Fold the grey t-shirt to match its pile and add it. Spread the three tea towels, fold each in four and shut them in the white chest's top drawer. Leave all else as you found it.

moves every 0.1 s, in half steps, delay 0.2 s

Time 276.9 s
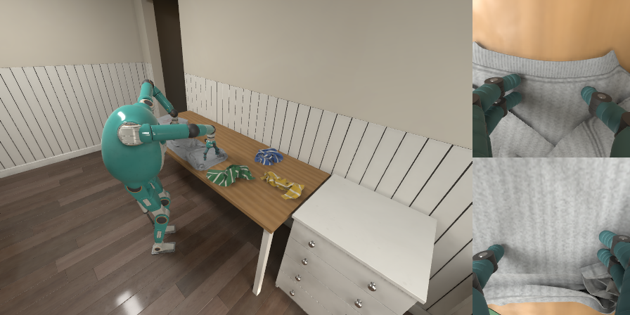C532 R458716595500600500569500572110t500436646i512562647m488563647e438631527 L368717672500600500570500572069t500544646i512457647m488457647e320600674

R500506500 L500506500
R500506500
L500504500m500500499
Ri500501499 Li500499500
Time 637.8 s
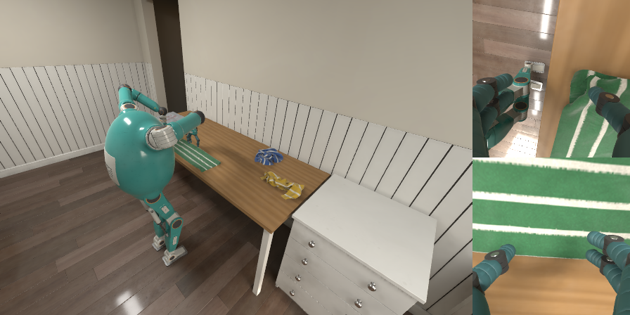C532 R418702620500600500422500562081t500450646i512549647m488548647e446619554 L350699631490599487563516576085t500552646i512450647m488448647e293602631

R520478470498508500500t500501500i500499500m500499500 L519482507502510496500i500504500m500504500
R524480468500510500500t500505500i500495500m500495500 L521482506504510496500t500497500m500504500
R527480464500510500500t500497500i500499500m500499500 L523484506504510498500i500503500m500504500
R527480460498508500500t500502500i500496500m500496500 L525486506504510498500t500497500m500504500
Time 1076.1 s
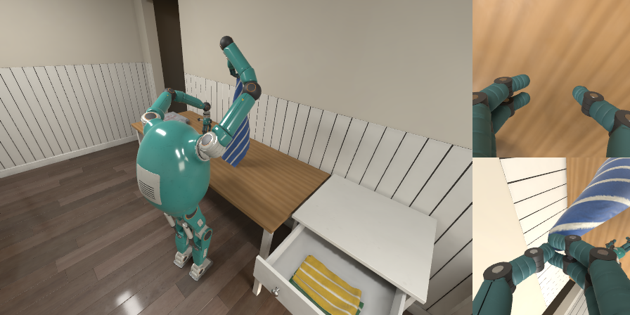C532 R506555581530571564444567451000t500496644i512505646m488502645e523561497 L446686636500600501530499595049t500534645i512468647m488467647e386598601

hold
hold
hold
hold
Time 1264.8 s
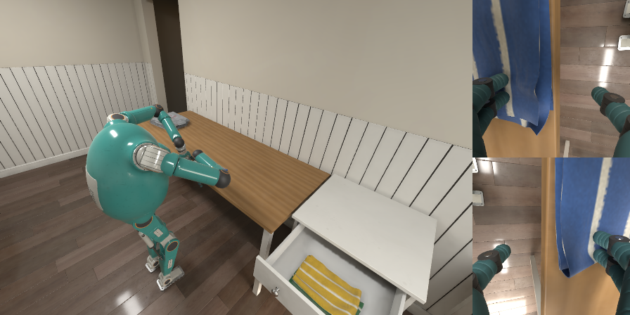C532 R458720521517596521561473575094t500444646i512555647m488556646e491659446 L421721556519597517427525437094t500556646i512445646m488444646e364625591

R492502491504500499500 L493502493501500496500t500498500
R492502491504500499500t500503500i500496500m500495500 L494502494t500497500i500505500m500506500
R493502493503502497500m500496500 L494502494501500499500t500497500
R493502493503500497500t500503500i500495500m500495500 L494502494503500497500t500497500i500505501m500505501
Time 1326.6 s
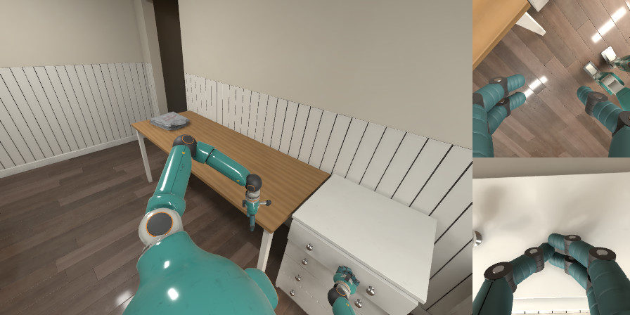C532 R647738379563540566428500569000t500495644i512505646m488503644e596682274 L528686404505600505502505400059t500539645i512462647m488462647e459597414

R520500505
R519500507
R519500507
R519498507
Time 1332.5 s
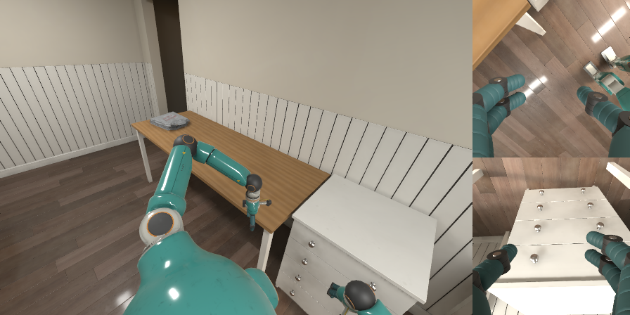C532 R612705334529591530428500570080t500451646i512548647m488548647e618655244 L528687405505600505502505400059t500539645i512462647m488462647e459597414

E561475
E594463
E622452
E640445
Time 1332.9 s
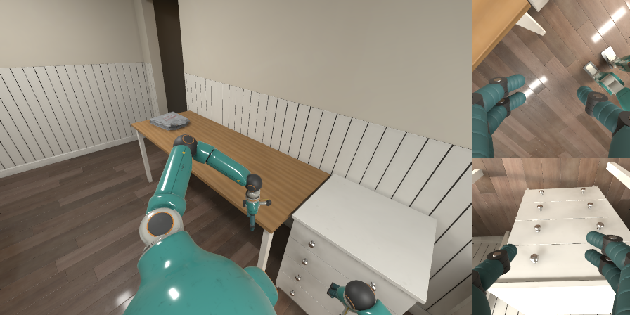C532 R612705334529591530428500570080t500451646i512548647m488548647e618655244 L528687405505600505502505400059t500539645i512462647m488462647e459597414

E645443
E639445
E620452
E592464
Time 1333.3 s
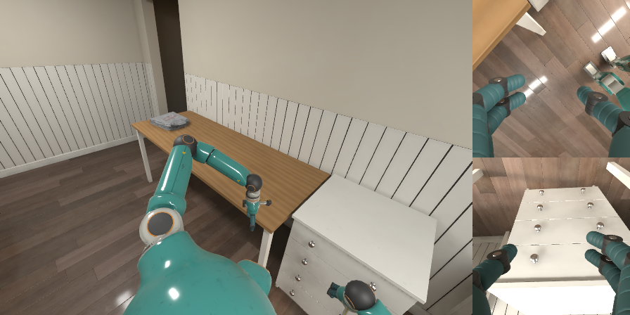C532 R612705334529591530428500570080t500451646i512548647m488548647e618655244 L528687405505600505502505400059t500539645i512462647m488462647e459597414

E556478
hold
hold
hold
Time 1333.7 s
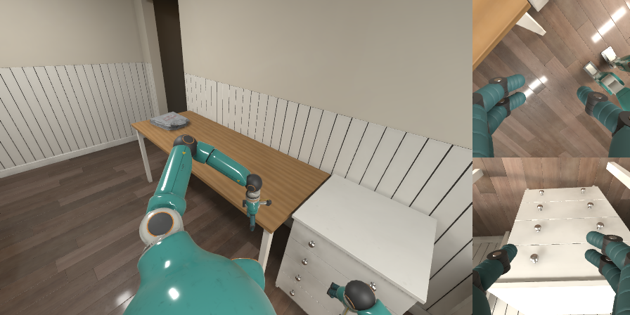C532 R612705334529591530428500570080t500451646i512548647m488548647e618655244 L528687405505600505502505400059t500539645i512462647m488462647e459597414

hold
hold
hold
hold
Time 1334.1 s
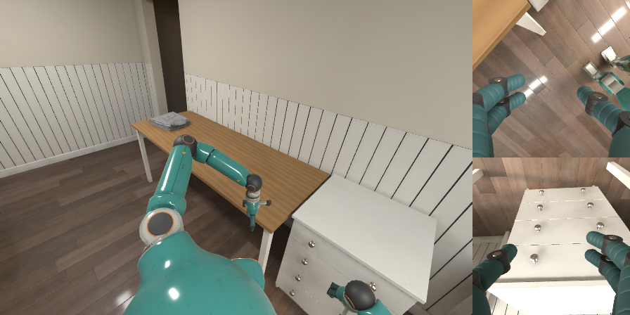C532 R612705334529591530428500570080t500451646i512548647m488548647e618655244 L528687405505600505502505400059t500539645i512462647m488462647e459597414

hold
hold
hold
hold
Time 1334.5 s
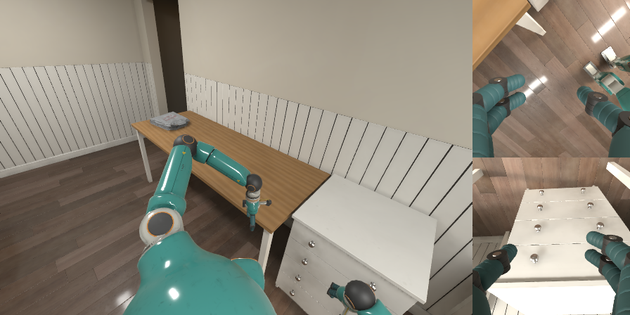C532 R612705334529591530428500570080t500451646i512548647m488548647e618655244 L528687405505600505502505400059t500539645i512462647m488462647e459597414

done
